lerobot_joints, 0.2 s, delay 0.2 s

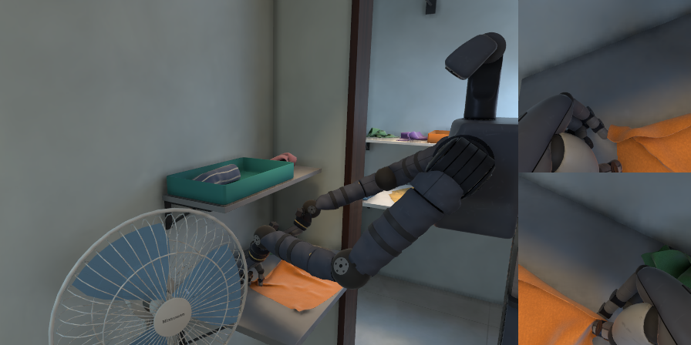R joints 59 22 -84 50 84 -33 22, 651 -98 788, -21 38 -90, 97 15 -16, 0, tips 14 40 125, 17 52 126, 6 45 63, -10 43 56, -22 42 51. L joints 35 13 -30 63 26 -60 32, 647 132 797, -13 -29 -95, -98 -10 16, 16, tips 15 -25 124, 15 -69 125, 6 -43 71, -10 -40 65, -21 -40 57. Torso joints 763. Base. Camera 19 1109 1419, 52 -83 -21, -85 -53 0
{"right_j1.pos": 58.5, "right_j2.pos": 22.1, "right_j3.pos": -84.0, "right_j4.pos": 50.3, "right_j5.pos": 84.4, "right_j6.pos": -33.2, "right_j7.pos": 22.4, "right_grip.pos": 0, "right_thumb_x.pos": 14.2, "right_thumb_y.pos": 40.0, "right_thumb_z.pos": 125.1, "right_index_x.pos": 17.1, "right_index_y.pos": 51.5, "right_index_z.pos": 125.7, "right_middle_x.pos": 6.0, "right_middle_y.pos": 44.8, "right_middle_z.pos": 62.9, "right_ring_x.pos": -10.1, "right_ring_y.pos": 43.5, "right_ring_z.pos": 55.7, "right_little_x.pos": -21.9, "right_little_y.pos": 41.8, "right_little_z.pos": 50.7, "left_j1.pos": 35.2, "left_j2.pos": 12.6, "left_j3.pos": -29.6, "left_j4.pos": 63.5, "left_j5.pos": 25.8, "left_j6.pos": -59.6, "left_j7.pos": 32.2, "left_grip.pos": 17, "left_thumb_x.pos": 14.8, "left_thumb_y.pos": -25.3, "left_thumb_z.pos": 124.3, "left_index_x.pos": 14.8, "left_index_y.pos": -69.2, "left_index_z.pos": 125.4, "left_middle_x.pos": 6.5, "left_middle_y.pos": -43.3, "left_middle_z.pos": 70.9, "left_ring_x.pos": -9.8, "left_ring_y.pos": -39.9, "left_ring_z.pos": 64.6, "left_little_x.pos": -21.2, "left_little_y.pos": -39.6, "left_little_z.pos": 57.0, "t1.pos": 762.6, "forward.pos": 0.0, "left.pos": 0.0, "turn_left.pos": 0.0}

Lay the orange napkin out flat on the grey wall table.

{"right_j1.pos": 58.5, "right_j2.pos": 22.0, "right_j3.pos": -83.9, "right_j4.pos": 50.4, "right_j5.pos": 84.4, "right_j6.pos": -33.2, "right_j7.pos": 22.4, "right_grip.pos": 0, "right_thumb_x.pos": 15.7, "right_thumb_y.pos": 53.1, "right_thumb_z.pos": 120.1, "right_index_x.pos": 19.1, "right_index_y.pos": 37.8, "right_index_z.pos": 120.2, "right_middle_x.pos": 6.0, "right_middle_y.pos": 44.3, "right_middle_z.pos": 63.2, "right_ring_x.pos": -10.2, "right_ring_y.pos": 43.1, "right_ring_z.pos": 55.7, "right_little_x.pos": -21.4, "right_little_y.pos": 41.6, "right_little_z.pos": 51.0, "left_j1.pos": 35.5, "left_j2.pos": 12.8, "left_j3.pos": -29.5, "left_j4.pos": 63.7, "left_j5.pos": 26.1, "left_j6.pos": -60.0, "left_j7.pos": 32.0, "left_grip.pos": 28, "left_thumb_x.pos": 14.9, "left_thumb_y.pos": -19.4, "left_thumb_z.pos": 124.2, "left_index_x.pos": 15.1, "left_index_y.pos": -74.4, "left_index_z.pos": 125.4, "left_middle_x.pos": 6.5, "left_middle_y.pos": -43.2, "left_middle_z.pos": 73.3, "left_ring_x.pos": -9.8, "left_ring_y.pos": -39.8, "left_ring_z.pos": 66.3, "left_little_x.pos": -21.2, "left_little_y.pos": -39.4, "left_little_z.pos": 58.5, "t1.pos": 762.6, "forward.pos": -0.1, "left.pos": 0.0, "turn_left.pos": 0.0}
